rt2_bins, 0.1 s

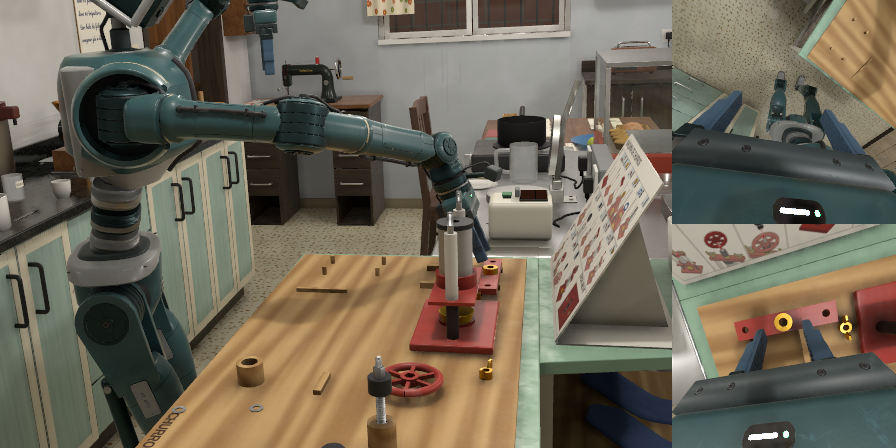R 674 -230 959, 36 -14 -92, -37 -93 0, 50. L 316 157 1295, 0 0 -100, 0 -100 0, 110. Base. Camera 243 -1668 1442, 11 96 -27, 99 -13 -6

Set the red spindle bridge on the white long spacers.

0 130 127 122 128 128 128 139 128 128 128 128 128 128 0 128 128 128
